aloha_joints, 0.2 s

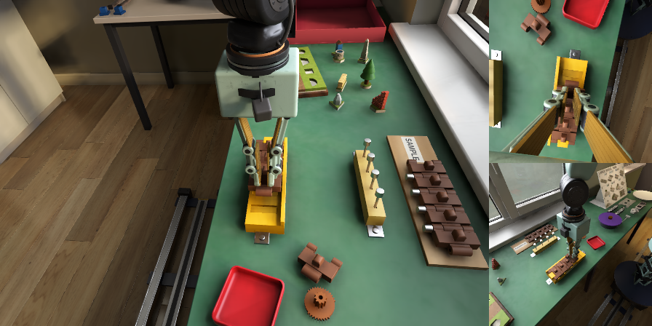R joints -17 49 116 0 16 -35, 688 196 86, 0 0 -100, -78 62 0, 13. Torso joints 250. Base. Camera 467 -161 527, 32 64 -70, 85 -52 -8
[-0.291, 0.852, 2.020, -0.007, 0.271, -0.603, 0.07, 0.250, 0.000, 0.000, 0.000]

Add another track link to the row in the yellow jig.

[-0.290, 0.863, 2.025, -0.005, 0.247, -0.606, 0.00, 0.250, 0.000, 0.000, 0.000]
